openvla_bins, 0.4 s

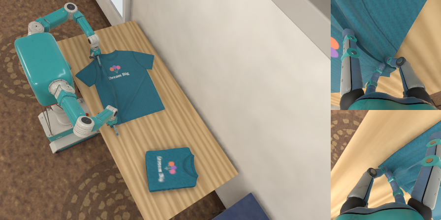R -397 107 1771, -17 45 88, 85 -39 36, 0, tips 0 -5 123, 96 0 108, 0 6 124, -94 0 110. L -576 -434 1993, -16 46 87, -85 39 -36, 2, tips 0 6 123, 84 0 118, 0 -10 122, -75 0 121. Base. Camera 1691, 16 -45 -88

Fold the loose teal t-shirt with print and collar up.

127 130 134 128 128 128 0 128 129 128 122 128 132 128 127 128 135 128 133 128 128 128 128 128 128 0 128 128 128 128 128 128 128 128 128 128 128 128 128 128 128
